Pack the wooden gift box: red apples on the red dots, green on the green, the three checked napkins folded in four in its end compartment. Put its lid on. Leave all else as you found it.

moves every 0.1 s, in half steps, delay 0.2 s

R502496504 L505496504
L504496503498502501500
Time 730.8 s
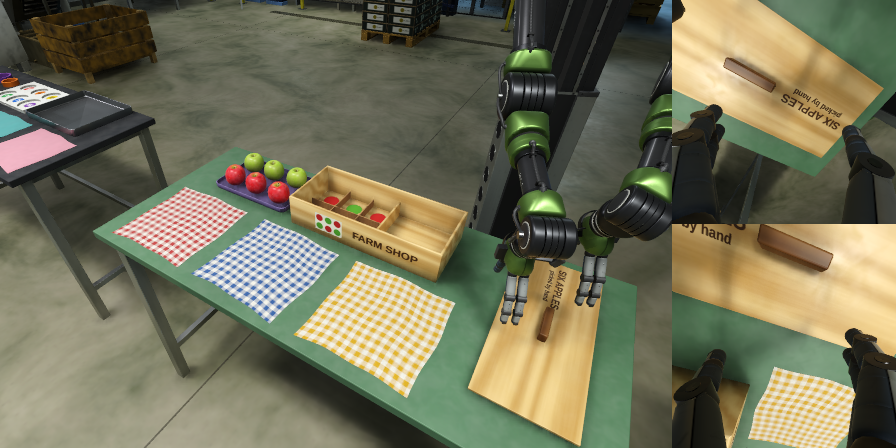C540 R598668397500600500487500401126t500425646i512574647m488574647e607581460 L636658401500600500513500599126t500575645i512426647m488426647e681570450

R499496503498502501500 L504496498497502504500
R496498500496506502500 L502498490495506507500
R490498498495512503500t500501500i500499500m500499500 L501498481492510511500
R486498494491516505500t500503501i500498501m500498501 L501498472487516514500
R480498492490520507500t500507503i500495502m500495502 L500498462484520517500
R476498493489524508500t500502501i500498501m500498501 L502496456479524520500
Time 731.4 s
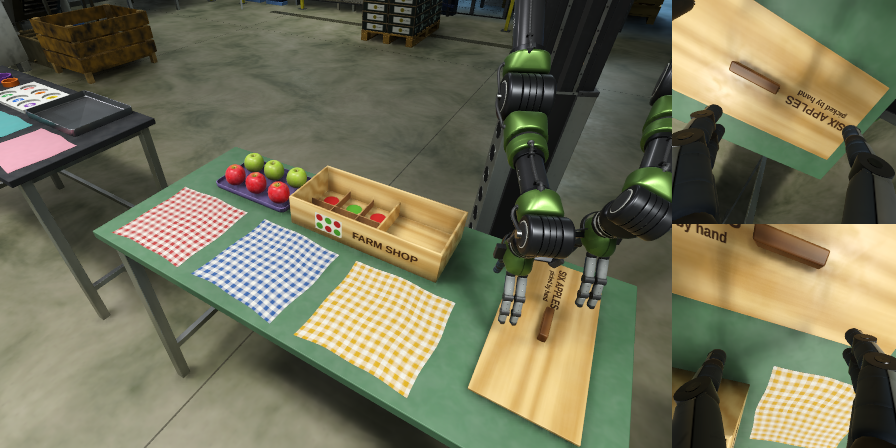C540 R597668396499600499484499401126t500425646i512573647m488573647e606582461 L635658399497600498516503599126t500575645i512426647m488426647e681571450

R471496493486530507500t500506502i500495501m500495501 L503494453478528523500
R467494493486532507500t500499500i500501500m500501500 L506494456475530522500
R467494493486534507500t500509502i500494502m500494502 L510494459477532521500
R466494495486534507500t500497499i500502499m500502499 L513492461476532519500
R468492499486536507500t500505501i500495501m500495501 L516492467475534518500
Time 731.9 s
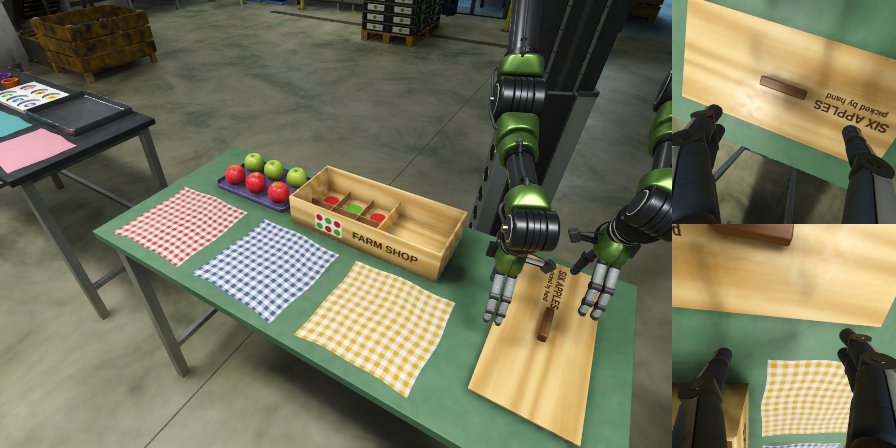C540 R591667394493599491465489407120t500431648i512569648m488569648e604585465 L635657389480597486532520592126t500575645i512426647m488426647e686575451

R467492502486536507500t500496497i500502498m500502498 L518490470474534516500
R468490503487536505500t500501500i500499500m500499500 L524490476475534513500
R470490507487536505500t500508501i500494501m500494501 L528488481474534511500
R470490507488536504500t500499499i500501499m500501499 L531488486475536509500
R470490511490536503500t500505501i500497501m500497501 L535490493474536507500
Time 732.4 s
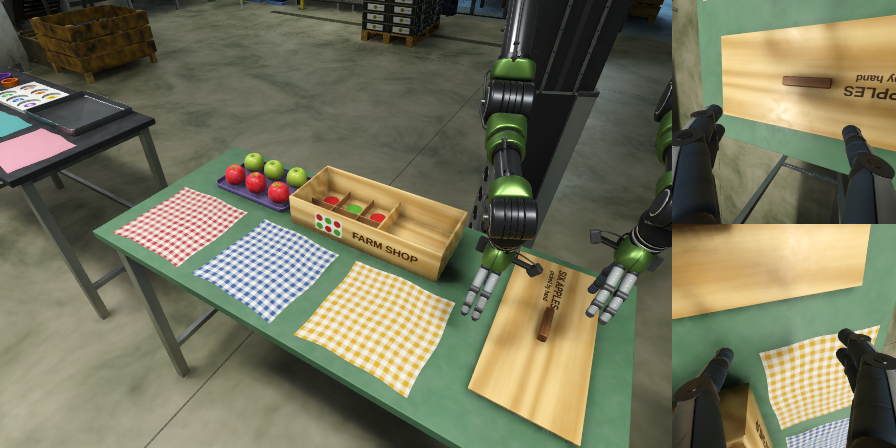C540 R583666393484597484443477421117t500433647i512567648m488567648e602590471 L637656381463590476550541576126t500575645i512426647m488426647e692582455

R473488512489536501500t500496497i500502498m500502498 L538490498476536506500
R474490519489536501500t500500499i500500499m500500499 L542492503477536503500
R475488520489536501500t500509501i500493501m500493501 L547492507478536501500
R478490523491536500500t500498499i500502499m500502499 L549496515477536499500
R479488525493536499500t500505500i500497500m500497500 L551498520478538498500
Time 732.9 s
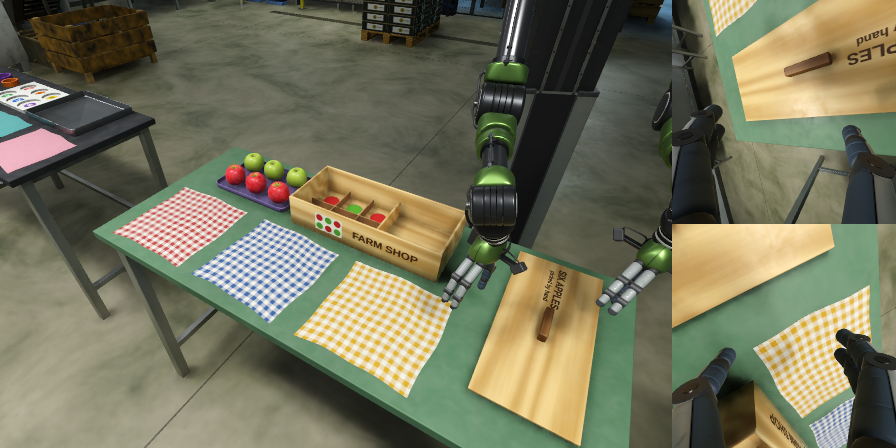C540 R577664394478596481426471440111t500436647i512564648m488564648e601594477 L644654378451583473564555553126t500575645i512426647m488426647e700591462

R481490528493536499500t500495498i500502498m500502498 L557500526479538495500
R482490530492536498500t500504500i500498500m500498500 L560500532480538492500
R484490533494536497500t500497499i500501499m500501499 L563502537481536490500
R487488536495536496500t500503500i500498500m500498500 L564504541481536490500
R489488540494536494500t500497499i500502499m500502499 L567506546482536487500
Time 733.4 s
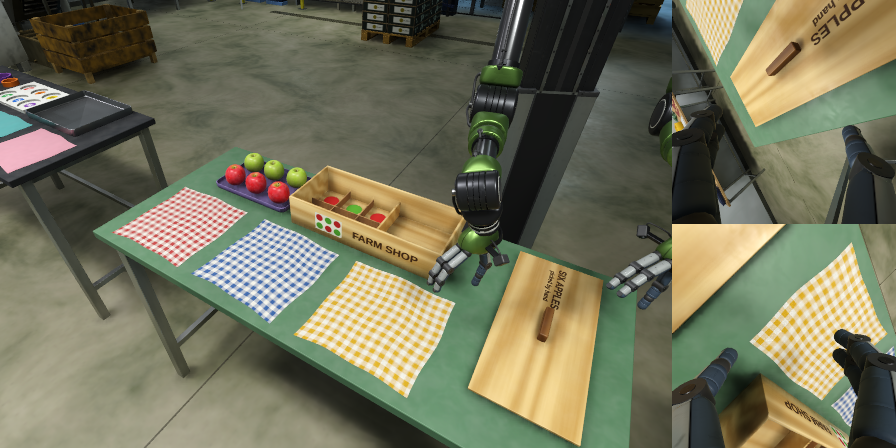C540 R571662400473595482411468467107t500438646i512562647m488562647e601598485 L656653382445579475577560520126t500575645i512426647m488426647e708598473

R490490541494538494500t500504500i500497500m500497500 L570508551484536486500
R496490543496538493500t500498500i500501500m500501500 L573508556486536482500
R497490545498536492500t500505501i500496501m500496501 L576508562487536480500
R500490547497536490500t500498500i500501500m500501500 L578508565489536479500
R503488548497536490500t500506500i500495500m500495500 L578508570489536479500
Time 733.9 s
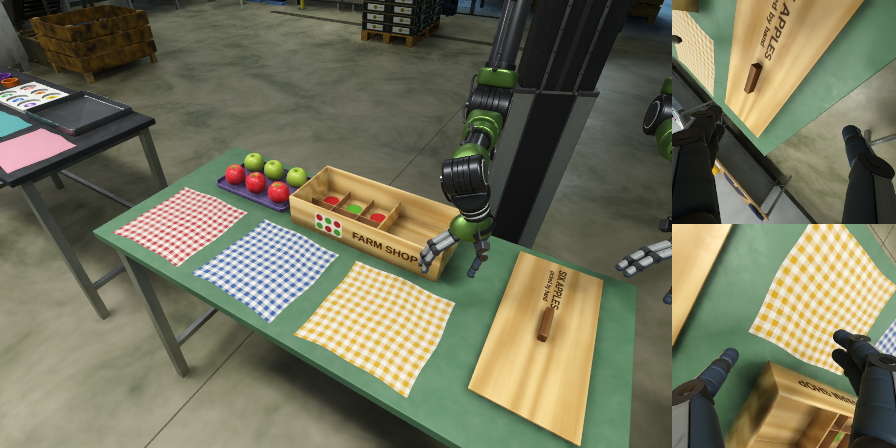C540 R568660408473595486404472495104t500440646i512561647m488561647e602602494 L670655393446582480584553490126t500575645i512426647m488426647e716605487

R505488552499536489500t500499499i500498499m500498499 L580508573491536478500
R509488552499536489500t500505500i500496500m500496500 L581506577491536475500
R511486555501536488500t500512500i500491501m500491501 L582504579495536473500
R515486553500536487500t500499500i500500499m500500499 L583502580496534471500
R517484554500534487500t500499500i500499500m500499500 L584500582496534471500
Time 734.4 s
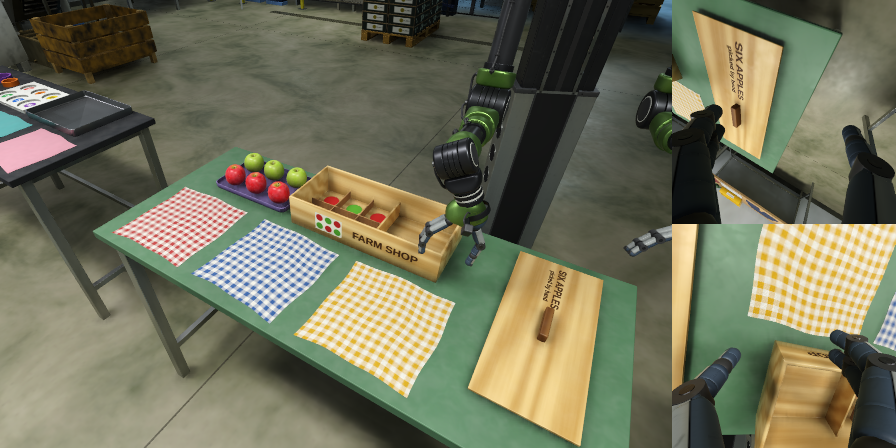C540 R569658418477597492404479519098t500442646i512558647m488558647e604605504 L686657406454588486585539465126t500575645i512426647m488426647e723608504

R520484555499534485500t500495499i500502499m500502499 L582498583498532470500
R524482558501534484500t500498499 L583492585500532470500
R525480557501534484500 L583488585502532470500
R526480554501532484500t500500499 L581484581502530470500
R525480548501528484500i500499500m500499500 L577482577502530470500
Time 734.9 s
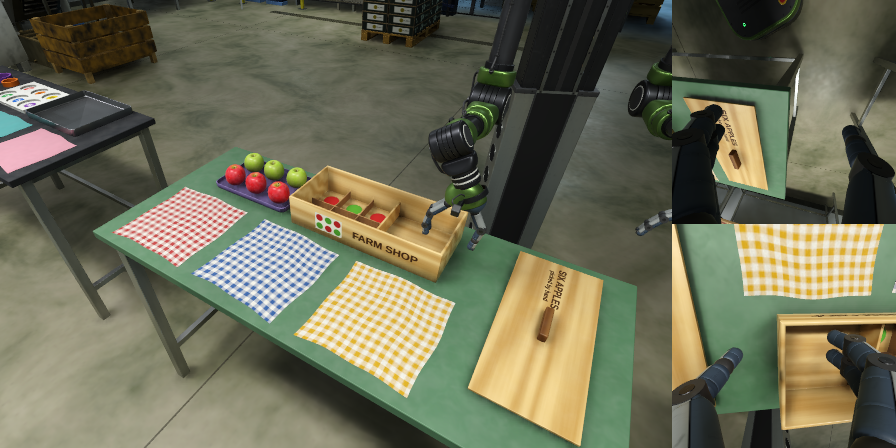C540 R573655431487599497412490547093t500444646i512555647m488555647e609608515 L707657426474596493578517440126t500575645i512426647m488426647e728608523

R524484541501524486500t500501500 L566480569503526471500
R521486532501520488500 L556482559503520476500
R515488524502514492500 L540486542502514483500
R509492518502510495500 L528490531503510489500
R506494511 L517494518502506492500
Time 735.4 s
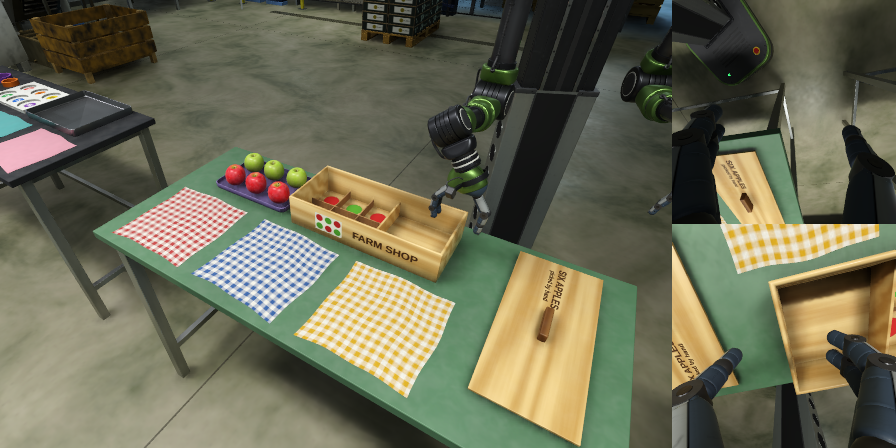C540 R579651441497600499423499564093t500444645i512554646m488554646e614608523 L723653442495600499566502425126t500575645i512426647m488426647e730604540

hold
hold
hold
R501500502
hold
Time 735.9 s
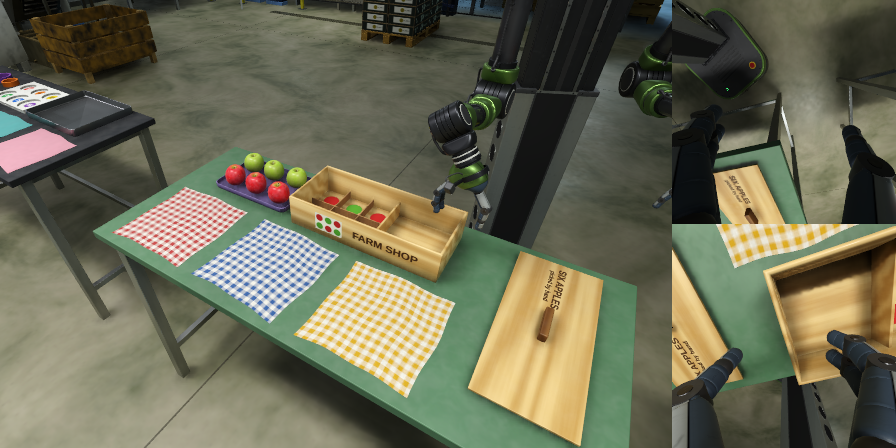C540 R580650443500600500426500567093t500445645i512554646m488554646e615608525 L727652446501600500562500422126t500575645i512426647m488426647e731602544

R502500504
hold
hold
L502500504
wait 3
B500497498
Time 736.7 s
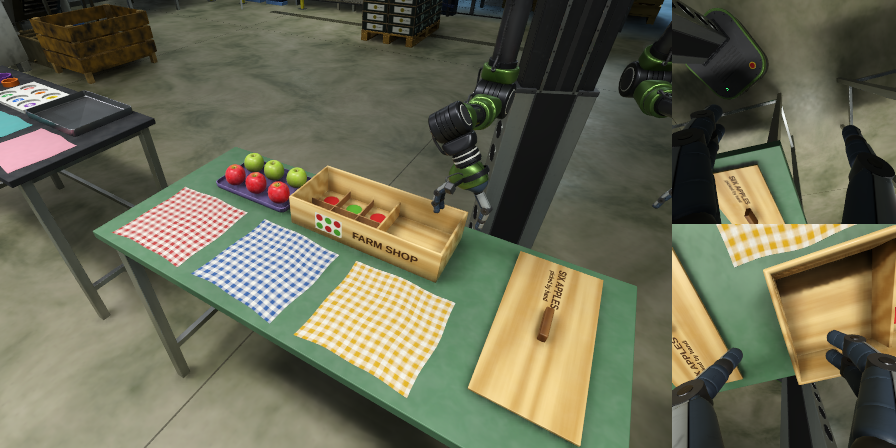C540 R580650443500600500426500567092t500445645i512554646m488554646e615608525 L727652446500600500562500422126t500575645i512426647m488426647e731602544

B498491494
B497481488
B495472482
B494463476
B492456471
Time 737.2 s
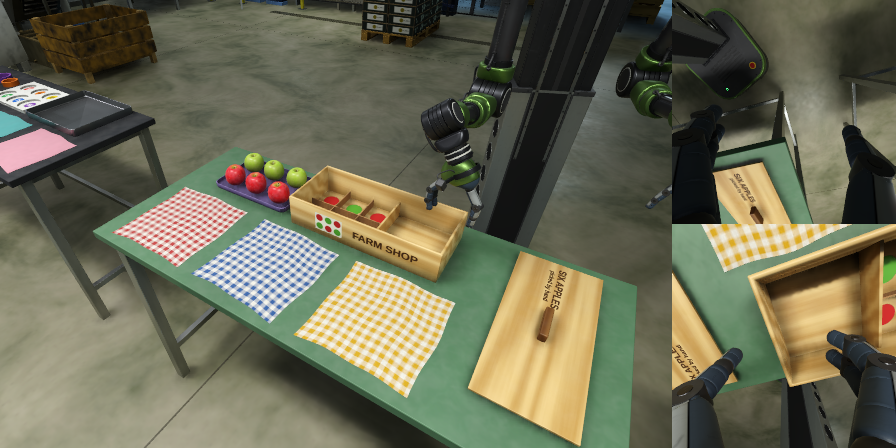C540 R574650447499600500428499569092t500445645i512554646m488554646e611608528 L721652446500600500560500420126t500575645i512426647m488426647e727602544

B491449467
B489445463
B488441461
B488439460
B488438459
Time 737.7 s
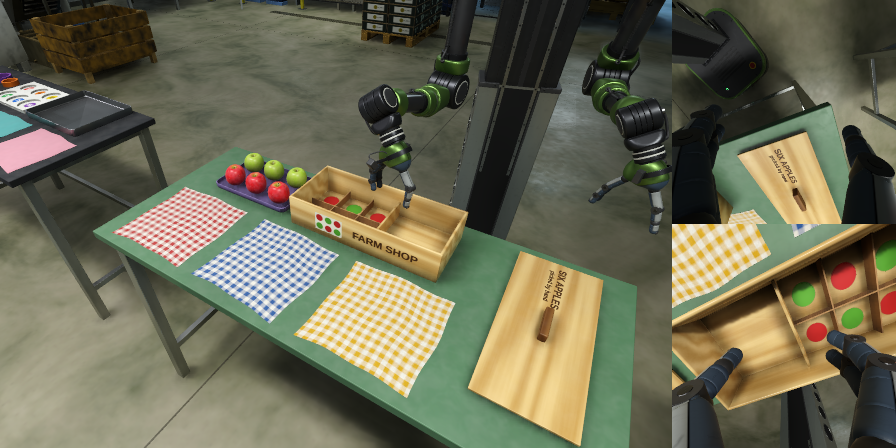C540 R536650469500600500437500578092t500445645i512554646m488554646e586608543 L682652450500600500550500413126t500575645i512426647m488426647e703602547

B488439459
B488440460
B489444462
B490448466
L504500500 B492454470
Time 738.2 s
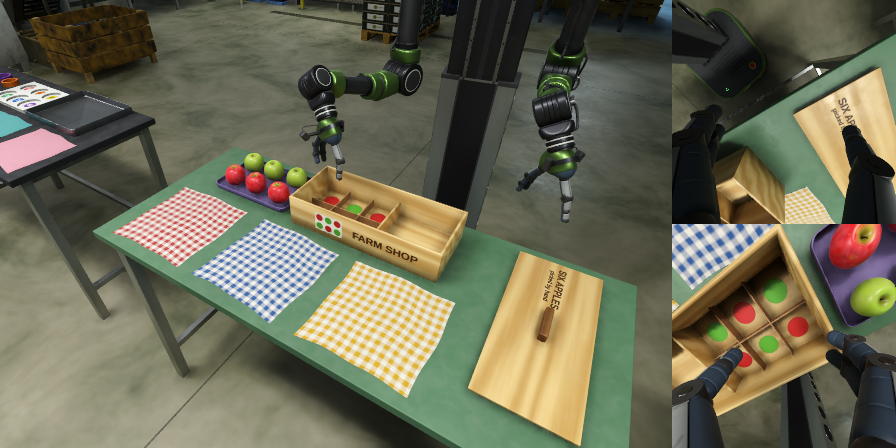C540 R494650504500600500450500586092t500445645i512554646m488554646e556608569 L636652462501600500536500407126t500575645i512426647m488426647e672602554

B493461474
B495470479
B496478485
B498487491
hold
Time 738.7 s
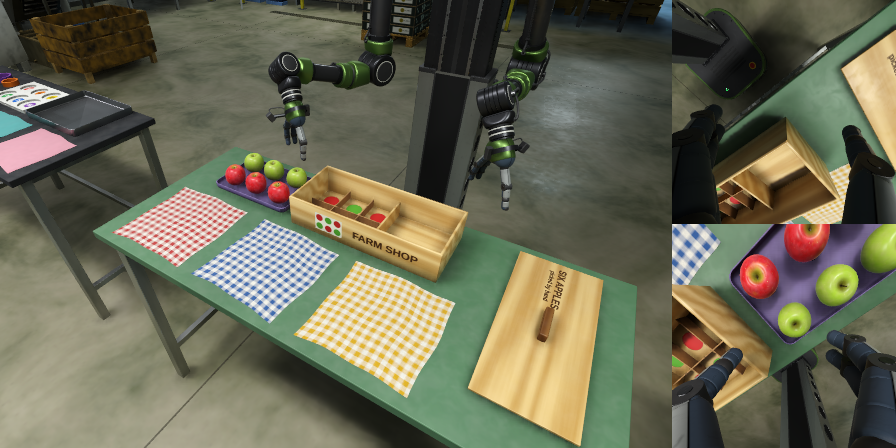C540 R471650530500600500459500591092t500445645i512554646m488554646e537608590 L607652474501600500526500404126t500575645i512426647m488426647e651602562

hold
R505504497 B500500500
R502514499t500501500
R499532503
R499546503i500499500m500499500
